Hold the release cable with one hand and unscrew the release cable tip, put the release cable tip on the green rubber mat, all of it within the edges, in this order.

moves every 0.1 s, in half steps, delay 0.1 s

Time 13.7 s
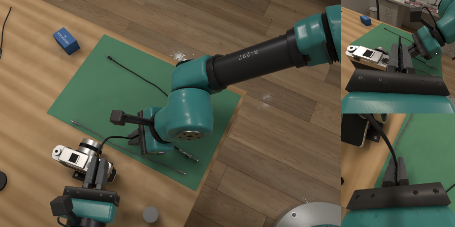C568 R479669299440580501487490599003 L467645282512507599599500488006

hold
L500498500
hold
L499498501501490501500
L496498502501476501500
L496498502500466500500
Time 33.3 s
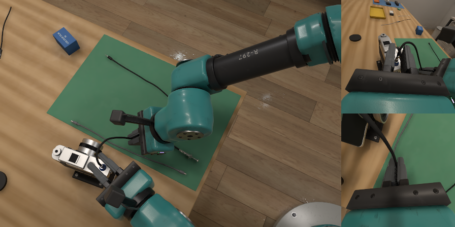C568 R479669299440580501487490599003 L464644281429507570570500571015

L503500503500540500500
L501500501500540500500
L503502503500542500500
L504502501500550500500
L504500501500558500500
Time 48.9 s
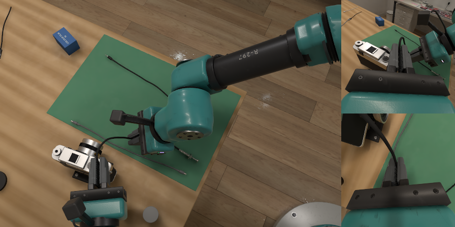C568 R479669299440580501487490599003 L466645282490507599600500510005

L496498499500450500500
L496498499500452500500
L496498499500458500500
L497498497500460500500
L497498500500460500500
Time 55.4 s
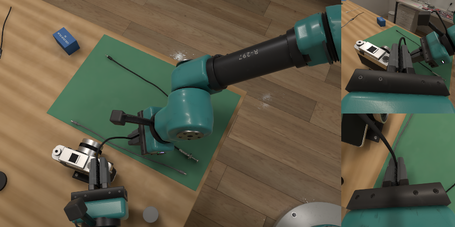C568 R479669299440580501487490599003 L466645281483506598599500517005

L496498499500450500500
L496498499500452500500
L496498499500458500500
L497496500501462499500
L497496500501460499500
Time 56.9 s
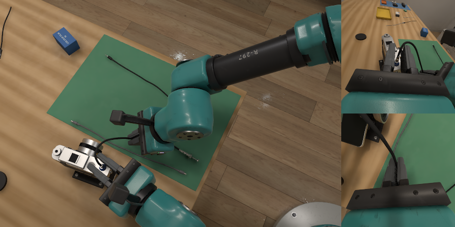C568 R479669299440580501487490599003 L464644281421507561561500579016

L503500503500520500500
L503502503500534500500
L503504500500540500500
L503502503500542500500
L501500501500542500500
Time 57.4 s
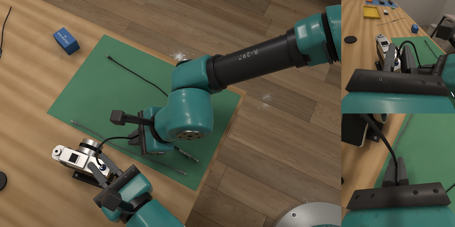C568 R479669299440580501487490599003 L465644281432506573574500568016

L501500501499542499500
L501502501499546499500
L503502503500554500500
L506502503499560501500
L507502501499554501500
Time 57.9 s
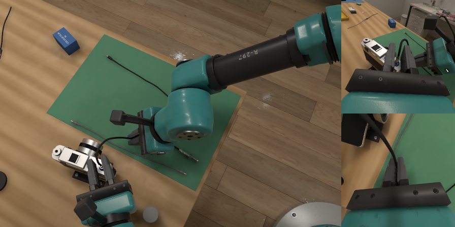C568 R479669299440580501487490599003 L465644282475506597597500525016

L504502501499544499500
L503502500499532499484
L503500500500516500500
hold
hold
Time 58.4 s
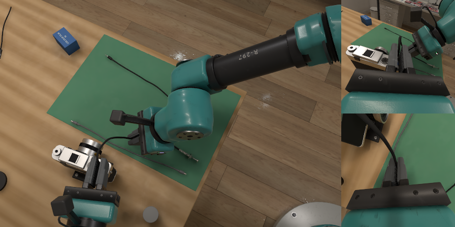C568 R479669299440580501487490599003 L467645281511508599599500489006

L500498500501494501500
L497498500503484500500
L497498500501472499500
L496498502500462500500
L494496500500454500500
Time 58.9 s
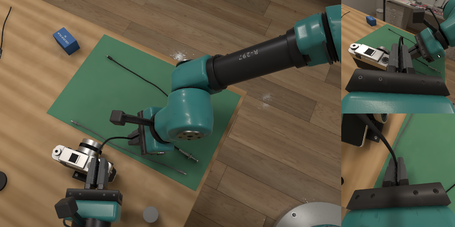C568 R479669299440580501487490599003 L466645282500507600600500500006

L494496500500450500500
L496496499500448500500
L496496499500450500500
L496496499500454500500
L497496500500460500500
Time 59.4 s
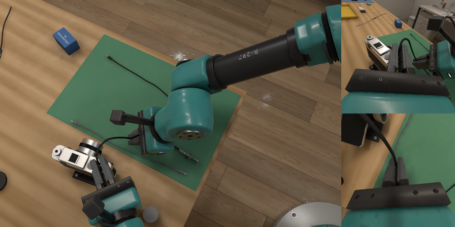C568 R479669299440580501487490599003 L465645281459507591591500541006

L499494499500462500500
L499494499500462500500
L499494499501462501500
L499494499501472501500
hold
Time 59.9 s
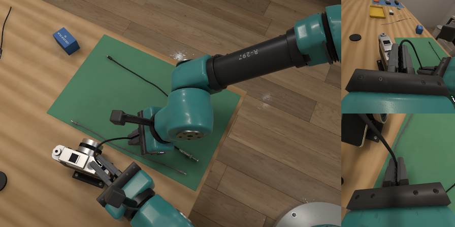C568 R479669299440580501487490599003 L464645281424507565565501576006

hold
L500494500501500501510
hold
L500500500500500500500
hold
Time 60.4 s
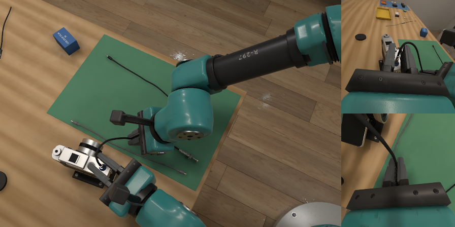C568 R479669299440580501487490599003 L464644281421507561561500579016

hold
L501502501500512500500
L503502503500530500500
L501504501500538500500
L503504503500540500500
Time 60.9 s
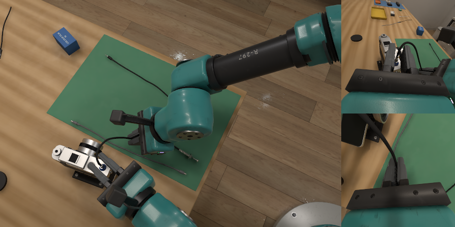C568 R479669299440580501487490599003 L465644281428506569569500572016

L503502503499540499500
L501500501499542499500
L501500501500544500500
L503502503500550500500
L504500501500558500500
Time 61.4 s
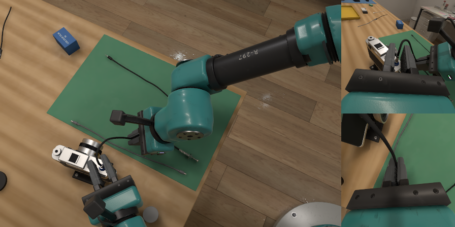C568 R479669299440580501487490599003 L465644282461506592592500540016

L504502501499558499500
L504502501497548500500
L504502501499540501484
L503502500500524500500
hold
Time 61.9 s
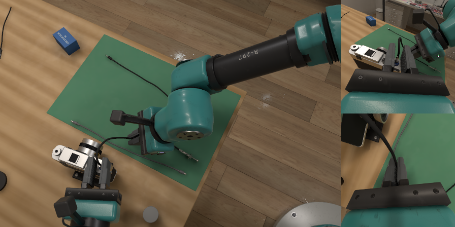C568 R479669299440580501487490599003 L466645282508507599600501492015

hold
hold
L499496501501488501500
L497496500501476501500
L497498500500466500500
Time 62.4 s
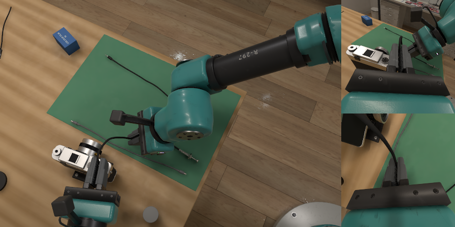C568 R479669299440580501487490599003 L467645282510507599599500490005

L497502500500458500500
L496502499500454500500
L497502497499450499500
L497502497499450499500
L497500497500452500500
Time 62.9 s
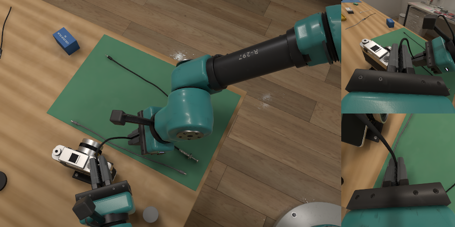C568 R479669299440580501487490599003 L465644282468506594595501532005

L497500497500456500500
L499498499501458499500
L499498499503460500500
L497498497501462501500
L497498497500466500500
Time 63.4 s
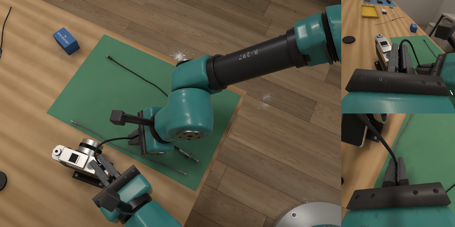C568 R479669299440580501487490599003 L465644281432507573573500569005

L497498497500480500500
hold
hold
L500500500
L500496500
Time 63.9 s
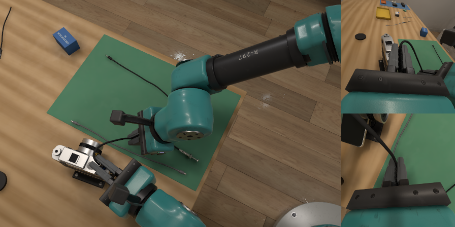C568 R479669299440580501487490599003 L464644281421507561561500579005

L500488500
R503502506500504500500 L502484504500502500500
R508504518499516499500 L503492514500506500500
R513504531500528497500 L504496522499510499500
R514504535500532497500 L504496525499512499500
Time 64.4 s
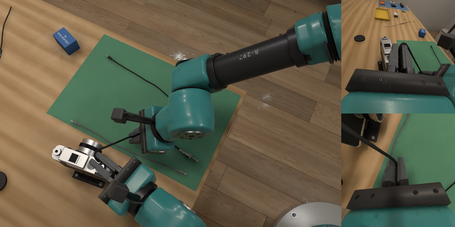C568 R480670300440580502490490599003 L465642281422507562562500578005

R514504532500526497523 L505494527499512499500
R512506525500516497500 L506494529500512500500
R511502518 L504494531500514500500
R515490513 L507502536497516497500
R525478514 L507502539496516496500
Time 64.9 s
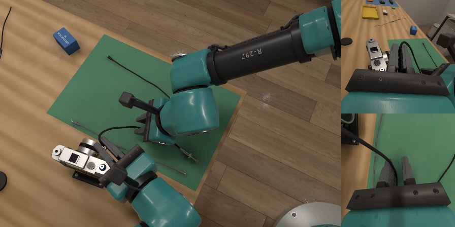C568 R483670308443581514511490599024 L466641290431509572572501569005

R538464518 L509504543496516496500
R549454529500502497500 L508506545494514495500
R560454552500506497500 L508508545494514495500
R564458572500510497500 L509510549491514495500
R563460582499512499500 L508512551491514495500
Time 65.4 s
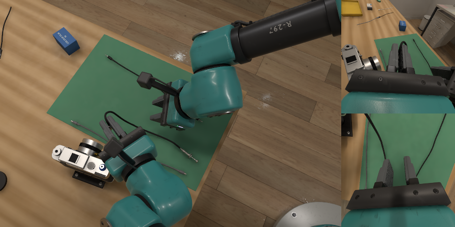C568 R495660316444581516513490599026 L469643302443515581582500558005

R560464582499514499500 L505514551490512493500
R560466582500512497500 L505522551490510493500
R556468575500510497500 L505526554488508492500
R545474560500510500500 L501534552485506492500
R532482542500508500500 L498538552485502492500
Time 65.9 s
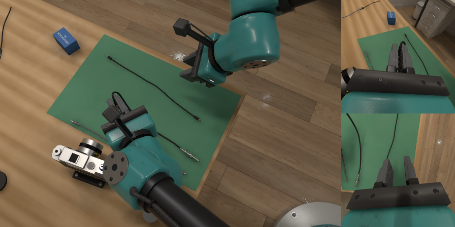C568 R512650338447582521524491597026 L471648316454526585588500547005

R514492521 L498542547485498492500
L498544544485494492500
L495548538484492491500
L496554534484490491500
L494554524485488492500
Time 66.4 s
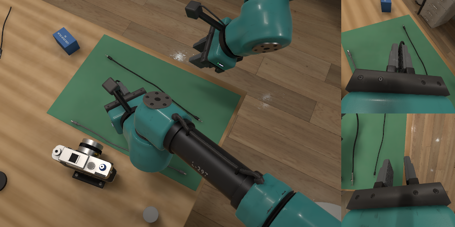C568 R516648344448582523527491596026 L470659327456540580588500548005

L492556517487488494500
L493548510491490495500
L497536506494492497500
L497518500
L500510500
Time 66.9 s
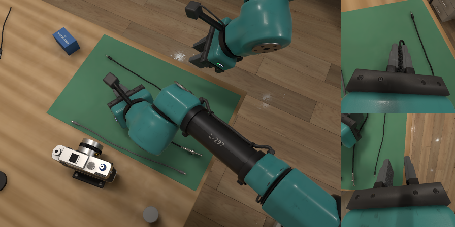C568 R516648344448582523527490596026 L468673333452553570583500556005

hold
hold
hold
L494502489493502502500
L488502481483502506500
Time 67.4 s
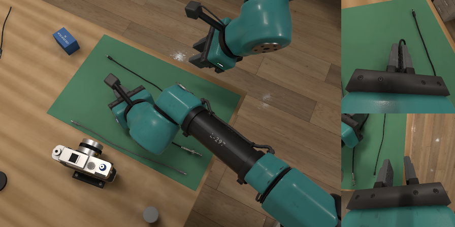C568 R516648344448582523527491596026 L468674333452553570582501557005

L485502475481502509500
L485504475479502511500
L486504477482500508500
L492502485486500506500
L492504490
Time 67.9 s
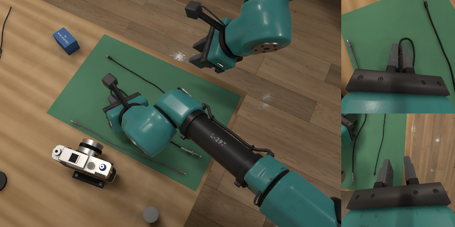C568 R516648344448582523527491596026 L465674327449560561583516554005

hold
L499504499
hold
hold
L499500499497500500510
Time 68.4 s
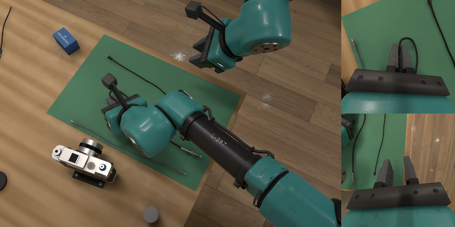C568 R516648344448582523527491596026 L464674325448561560583519553005

L499498499497500500512
hold
L503498500500500500505
R500500500 L512480492497502497500
L526458483494506492507
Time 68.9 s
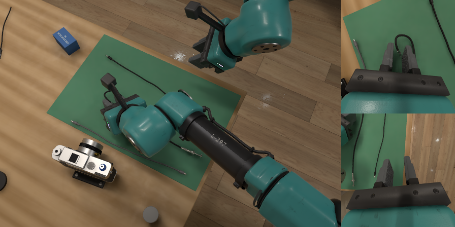C568 R516648344448582523527491596026 L463674325448562559582519553021

L534436477494508492500
R500500500 L540430477493508493507
L544424478494508495500
L546422479496506496506
L544422481496506496500
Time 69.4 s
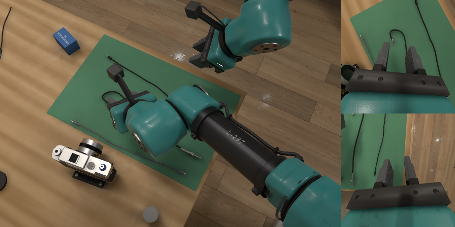C568 R516648344448582523527491596026 L473658320455568558587517547036

L540432485496506496504
L532442489497506497500
L524458492
L513478495499502499500
L504494498
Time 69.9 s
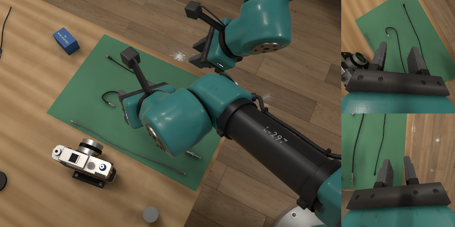C568 R516648344448582523527491596026 L482641316459570558589517542046

hold
hold
hold
hold
hold
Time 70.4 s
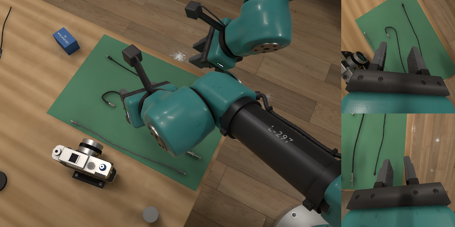C568 R516648344448582523527491596026 L483640315460571558589517542046

hold
hold
hold
hold
hold
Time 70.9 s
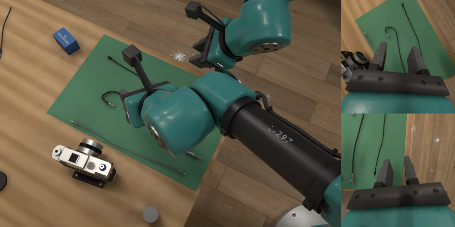C568 R516648344448582523527491596026 L483640315460571558589517542046

done
